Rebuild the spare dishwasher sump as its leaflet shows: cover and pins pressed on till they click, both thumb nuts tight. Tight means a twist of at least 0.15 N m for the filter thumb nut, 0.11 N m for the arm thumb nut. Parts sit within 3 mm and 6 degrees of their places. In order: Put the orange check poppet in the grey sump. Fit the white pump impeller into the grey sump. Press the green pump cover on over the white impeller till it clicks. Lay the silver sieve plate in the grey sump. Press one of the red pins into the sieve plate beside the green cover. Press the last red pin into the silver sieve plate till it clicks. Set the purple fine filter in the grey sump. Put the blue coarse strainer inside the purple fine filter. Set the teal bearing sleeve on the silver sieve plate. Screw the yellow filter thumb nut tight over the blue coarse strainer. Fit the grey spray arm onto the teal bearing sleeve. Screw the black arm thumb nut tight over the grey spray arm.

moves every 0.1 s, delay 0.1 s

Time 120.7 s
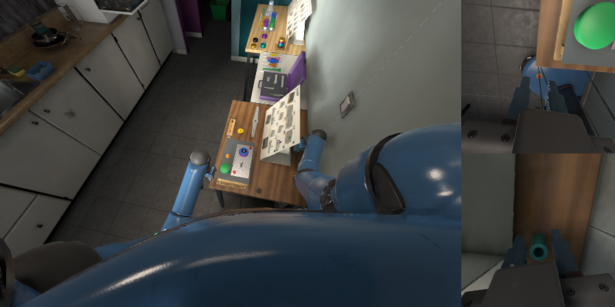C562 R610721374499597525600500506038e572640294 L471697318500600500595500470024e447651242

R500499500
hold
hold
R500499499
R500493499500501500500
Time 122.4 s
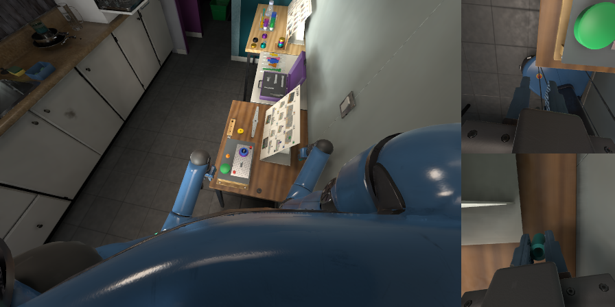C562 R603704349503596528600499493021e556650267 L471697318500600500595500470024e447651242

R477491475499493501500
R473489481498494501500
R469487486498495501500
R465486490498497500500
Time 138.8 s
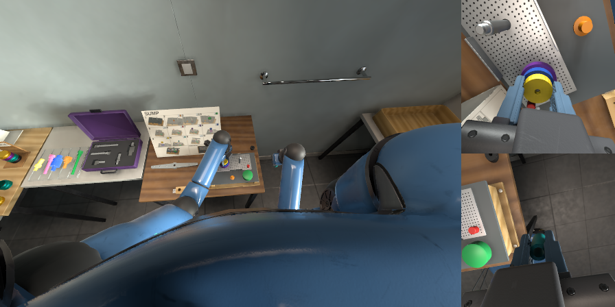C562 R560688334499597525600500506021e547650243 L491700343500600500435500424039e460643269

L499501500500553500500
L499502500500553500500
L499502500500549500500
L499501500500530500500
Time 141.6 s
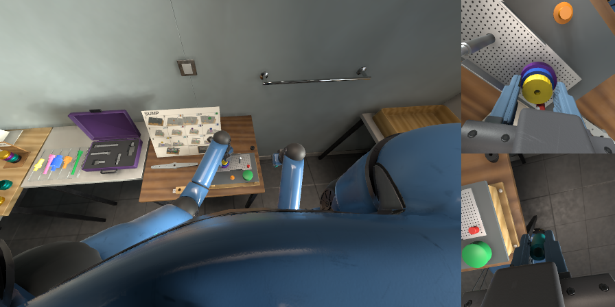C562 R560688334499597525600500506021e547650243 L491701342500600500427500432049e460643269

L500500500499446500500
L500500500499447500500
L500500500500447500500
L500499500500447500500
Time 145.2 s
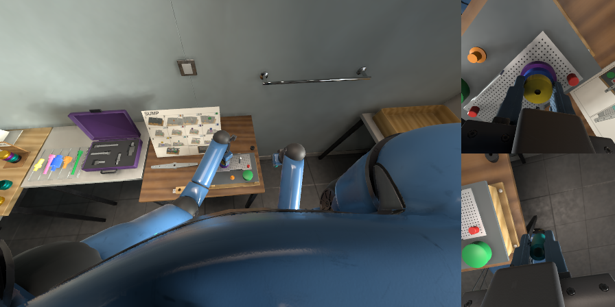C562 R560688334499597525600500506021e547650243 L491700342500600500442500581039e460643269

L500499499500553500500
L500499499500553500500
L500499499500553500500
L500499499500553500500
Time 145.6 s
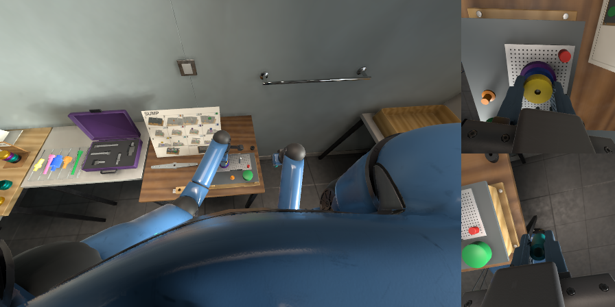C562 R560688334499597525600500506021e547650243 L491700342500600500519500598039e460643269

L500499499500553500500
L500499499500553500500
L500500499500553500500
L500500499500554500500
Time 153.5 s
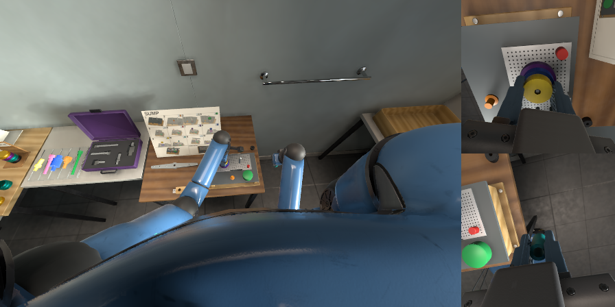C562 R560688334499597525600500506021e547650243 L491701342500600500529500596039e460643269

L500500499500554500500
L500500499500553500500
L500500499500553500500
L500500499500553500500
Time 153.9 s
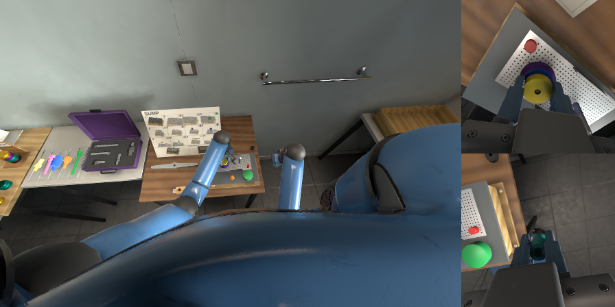C562 R560688334499597525600500506021e547650243 L491701342500600500589500545039e460643269

L500500499500553500500
L500500499500553500500
L500500499500553500500
L500500499500553500500
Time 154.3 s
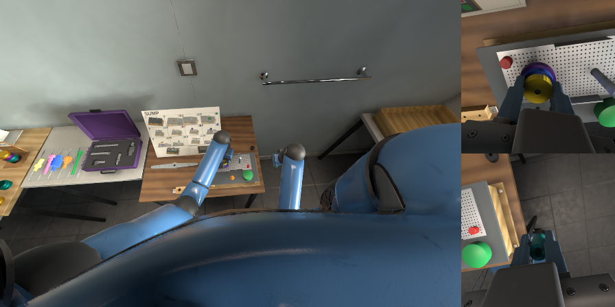C562 R560688334499597525600500506021e547650243 L491701343500600500594500465039e460643269

L500500499500553500500
L500500499500554500500
L500500499500554500500
L500500499500553500500
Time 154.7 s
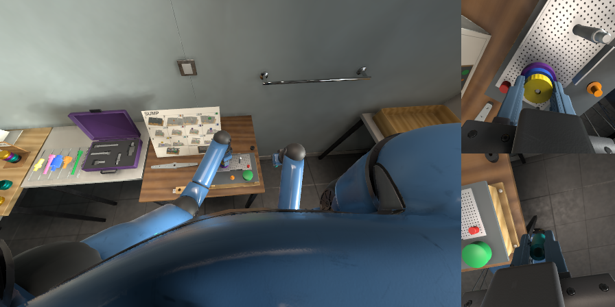C562 R560688334499597525600500506021e547650243 L491701342500600500539500408039e460643269

L500500499500552500500
L499500499500553500500
L499500499500554500500
L500500499500553500500
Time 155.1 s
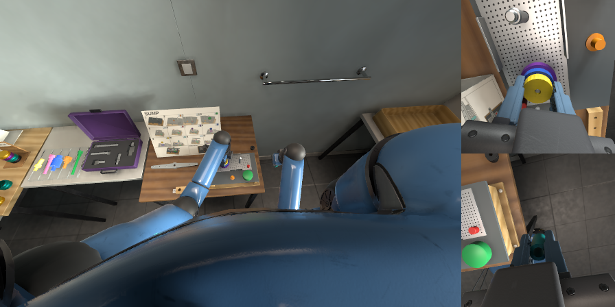C562 R560688334499597525600500506021e547650243 L491701342500600500459500409039e460643269

L500500499500553500500
L500500500500553500500
L500500500500553500500
L500500500500548500500
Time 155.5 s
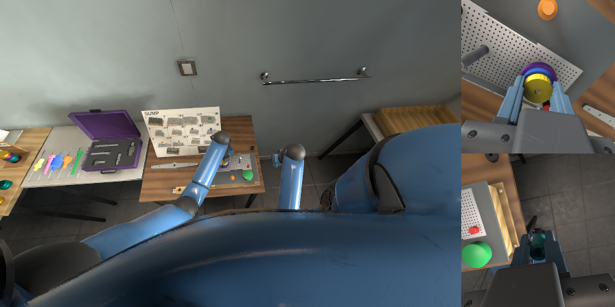C562 R560688334499597525600500506021e547650243 L491701342500600500406500467039e460643269

L500500500500528500500
L500500500500509500500
hold
hold
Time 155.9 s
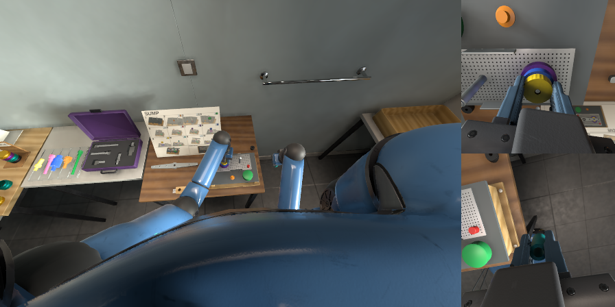C562 R560688334499597525600500506021e547650243 L491701342500600500401500512039e460643269

L500500500500500500510
hold
hold
hold
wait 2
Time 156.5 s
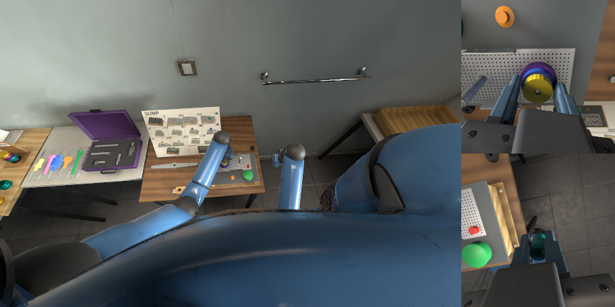C562 R560688334499597525600500506021e547650243 L491701342500600500401500512049e460643269

L500500500500495500500
L500500500500476500500
L500500500500457500500
L500499499500450500500
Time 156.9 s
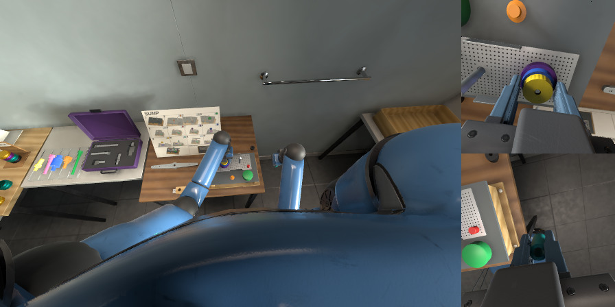C562 R560688334499597525600500506021e547650243 L491701342500600500401500487049e460643269

L500499499500449500500
L500500500500448500500
L500500500500448500500
L500500500500449500500
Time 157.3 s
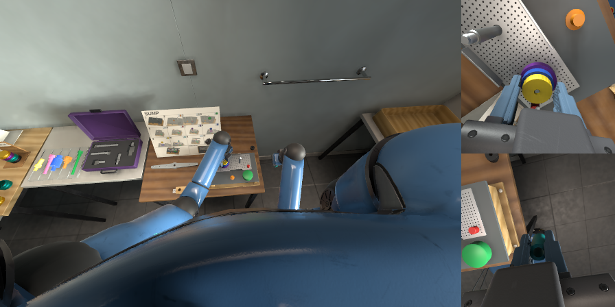C562 R560688334499597525600500506021e547650243 L491701342500600500440500420049e460643269

L500500500500449500500
L500500500500448500500
L500499500500448500500
L500499500500449500500
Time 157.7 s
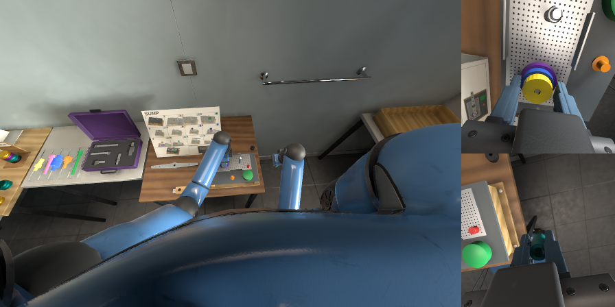C562 R560688334499597525600500506021e547650243 L491701342500600500514500401049e460643269

L500500500500449500500
L500500500500449500500
L500500500500453500500
L500500500500472500500
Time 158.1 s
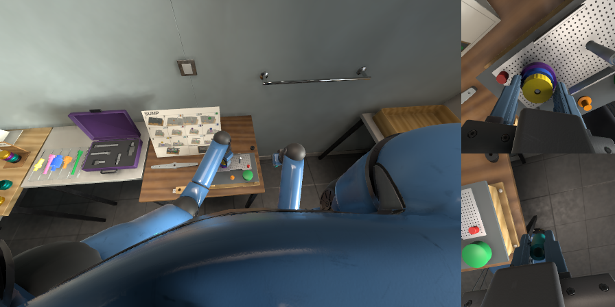C562 R560688334499597525600500506021e547650243 L491701342500600500580500440049e460643269

hold
hold
L500499499500500500460
L500499499500500500460
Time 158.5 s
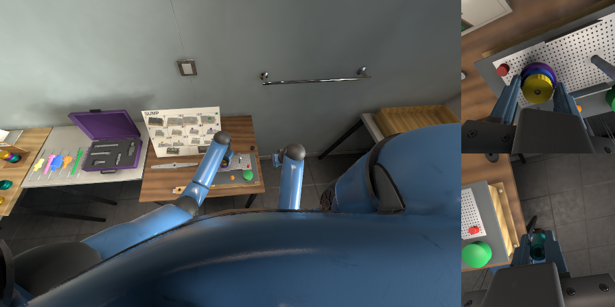C562 R560688334499597525600500506021e547650243 L491701342500600500588500453049e460643269

L500500500500501500460
hold
hold
hold
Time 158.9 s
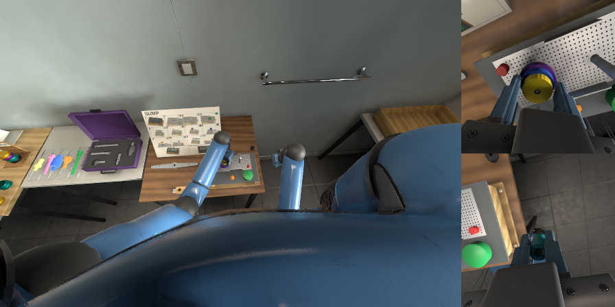C562 R560688334499597525600500506021e547650243 L491701342500600500588500452049e460643269

hold
L500500499500500499461
hold
L500500499499513500500
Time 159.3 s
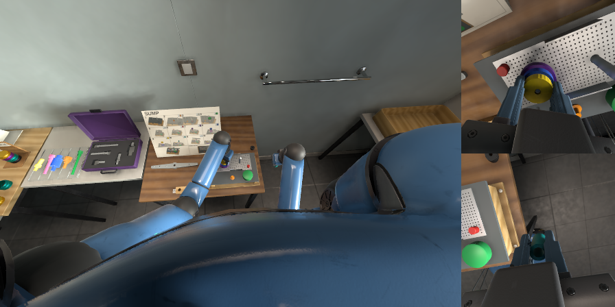C562 R560688334499597525600500506021e547650243 L491701342500600500588500452039e460643269

L500500499499534500500
L500500499499546500500
L500500499499549500500
L500500499499550500500
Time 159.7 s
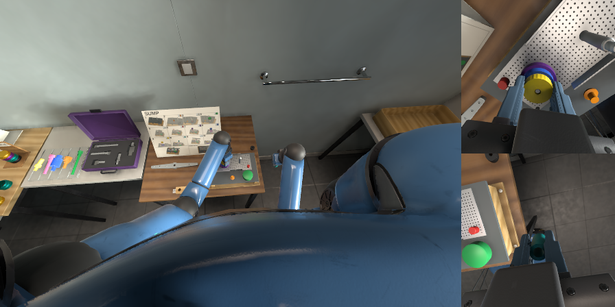C562 R560688334499597525600500506021e547650243 L491701342500600500552500415039e460643269

L500500499499550500500
L500500499499550500500
L500500499500550500500
L500500499500550500500
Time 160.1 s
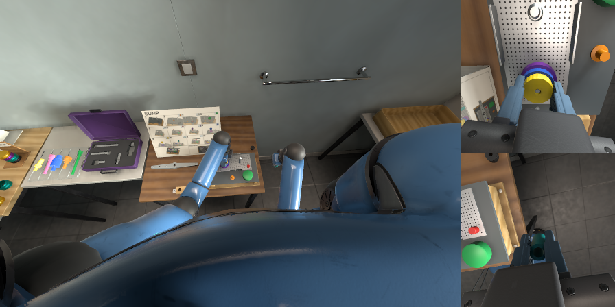C562 R560688334499597525600500506021e547650243 L491701342500600500478500403039e460643269

L500500499500549500500
L500500499500537500500
L500500499500518500500
hold
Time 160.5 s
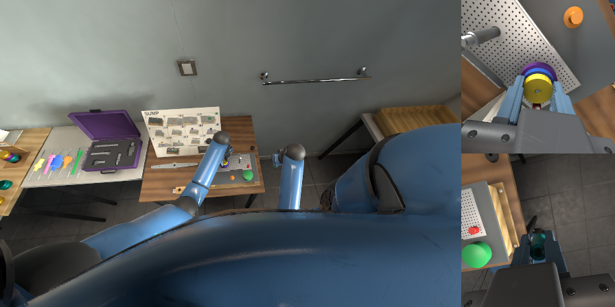C562 R560688334499597525600500506021e547650243 L491701342500600500427501431039e459643269

hold
hold
L500500499500502500517
hold
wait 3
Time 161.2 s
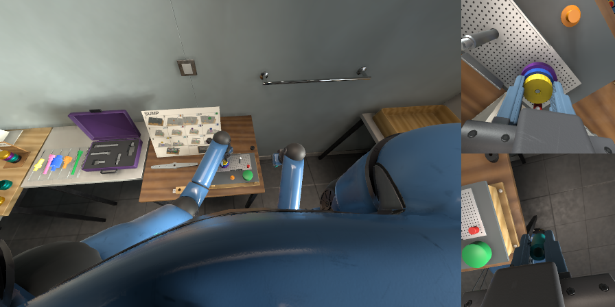C562 R560688334499597525600500506021e547650243 L491701342500600500426500432041e460643269

hold
R498499500 L500497501
R490498502 L500489501500499500500
R480496505500499500500 L498481500500498500500
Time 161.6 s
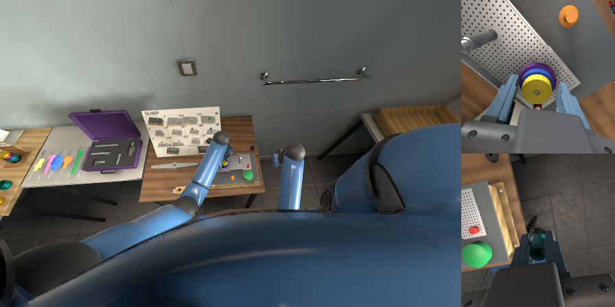C562 R560687334499597525600500506021e547650243 L491701342500600500425500433056e460643269

R468492509500498500500 L490480500500495500500
R458490511500497500500 L479485501500492500500
R452490512500497500500 L464494502499488500500
R450490512500497501500 L453503502499485500500
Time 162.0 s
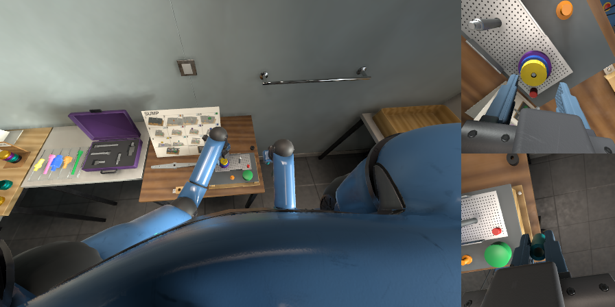C562 R546685338499597525600499508021e550650247 L486693343500600500431501428056e458643268

R449491513500497501500 L448511502500483500500
R450493513500497501500 L446515503500482501500
R456497511500497500500 L446516503500482501500
R464502509500497500500 L446516502500483500500
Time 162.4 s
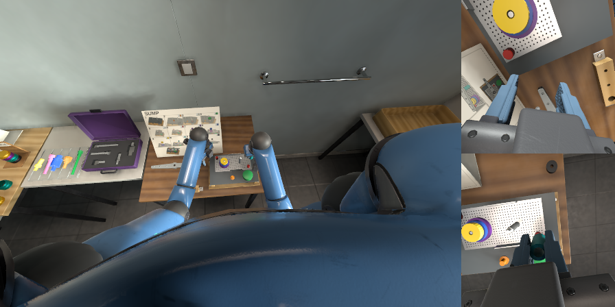C562 R524681343497597525599499512021e550651257 L464697344501600500451500413056e450645266

R477505506 L447517502500483500500
R490505502 L447516502500483501500
R497503500 L447516502500482501500
R500501500 L447516502500482501500
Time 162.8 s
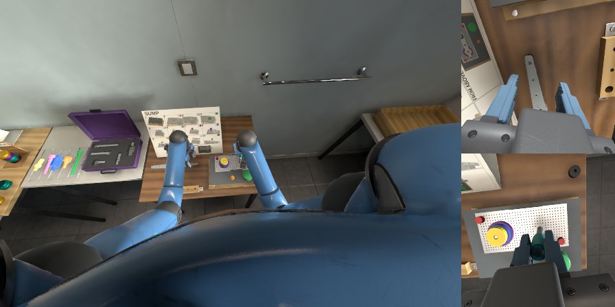C562 R513683346497597524599499515021e548651263 L441705345501600499476500403056e444645265

L450515502500484501500
L457513503501486501500
L469509502501490501500
L482504501500494500500
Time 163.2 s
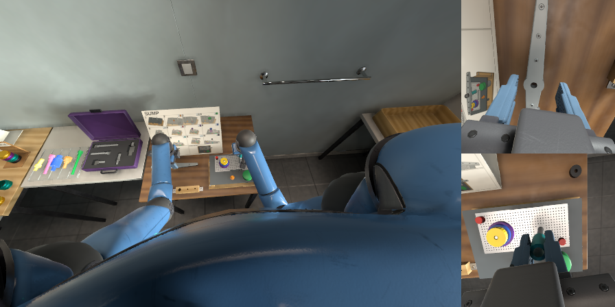C562 R513683346497597525599500515021e547651263 L418712346501600500501500400056e436644269

L492502500
hold
hold
hold
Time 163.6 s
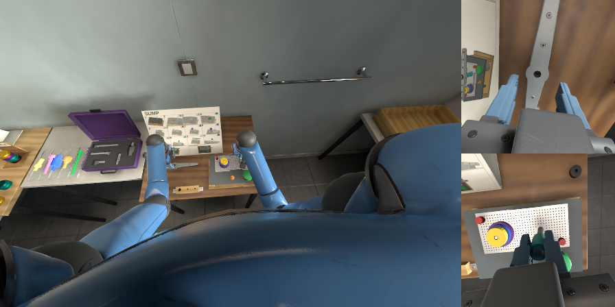C562 R513683346497597525599499515021e547651263 L413713346501600500507500400056e434643270

hold
R500502499
R500504498
R500505498
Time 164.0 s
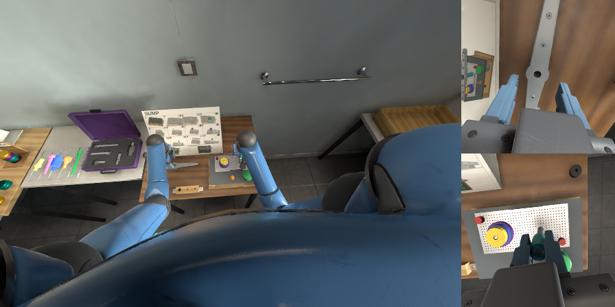C562 R513684346497597525599499515021e548651263 L414713346501600500506500400056e435643270

R501505499
R501505500
R500505500
R500504500
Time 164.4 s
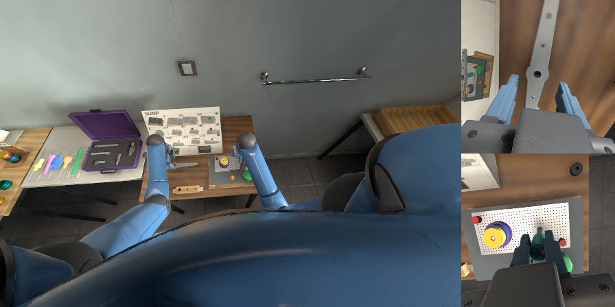C562 R513686346497597524599499515021e548651262 L413713346501600500506500400056e434643270

R500504500
R500505500
R500505500
R500505500
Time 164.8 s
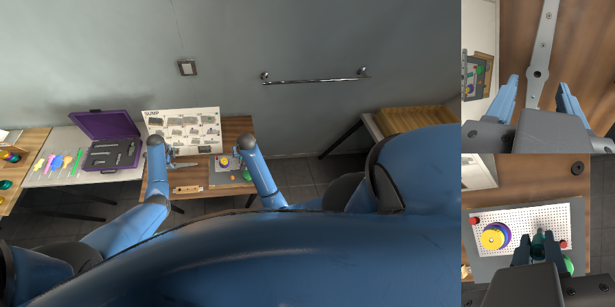C562 R513688346497597524599499515021e548651261 L413713346501600500506500400056e435643270

R500504500
R500502500
hold
hold
R500510500
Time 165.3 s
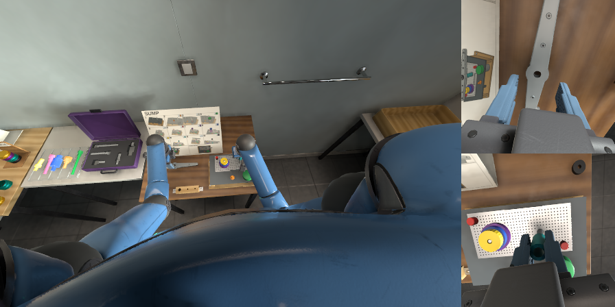C562 R513690346497597524599500515021e548651261 L413713346501600500506500400056e435643270

R500521500
R500525500
R500524499
R500519500
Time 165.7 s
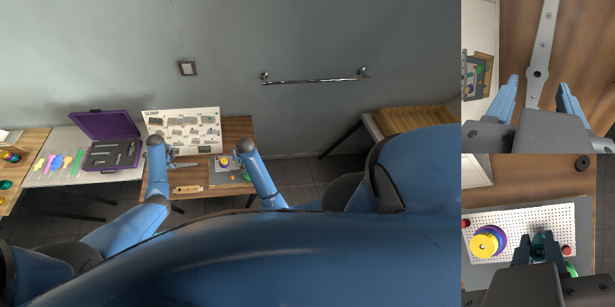C562 R513697346497597524599499515021e549651260 L413713346501600500506500400056e434643270

R500512500
hold
R500501500
hold
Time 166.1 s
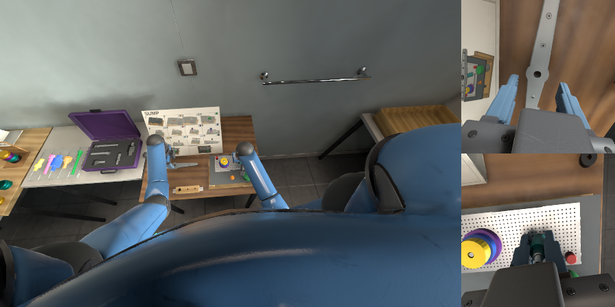C562 R513703346497597525599500515021e549651259 L413713346501600500506500400056e434643270

hold
L501507501
L501515501
L501519501
L500520501501499501500
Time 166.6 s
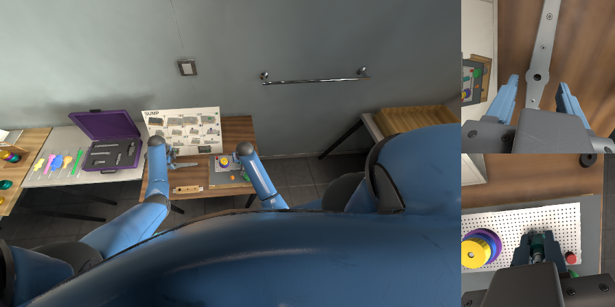C562 R513703346497597525599500515021e549651259 L414716347501600500506500400056e434642271

L500518500
L501513500500500500500
L500507500
L500502500
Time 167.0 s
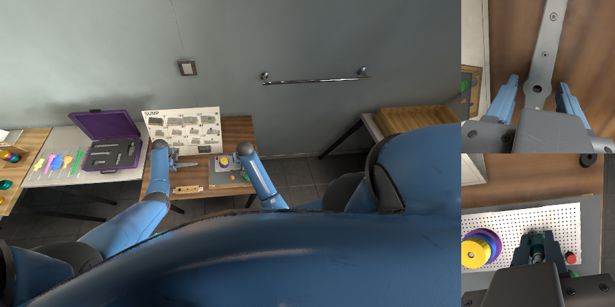C562 R513703346497597525599500515021e549651259 L414724347500600500507500400056e434641273

hold
hold
R500500500500500500510 L500499500500500500460
L500500500500500500460
L500500500500500500460
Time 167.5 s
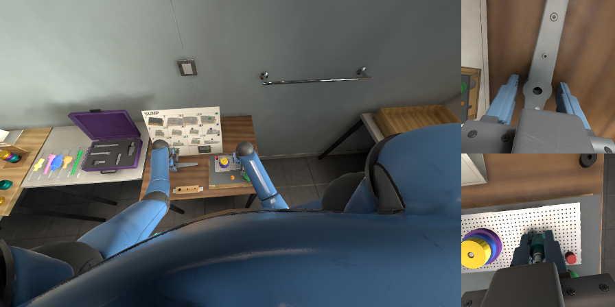C562 R513703346497597524599500515021e549651259 L414725347500600500507500400055e434641273

L500499500500500500460
L500499500500500500462
hold
R500498500
R500490500
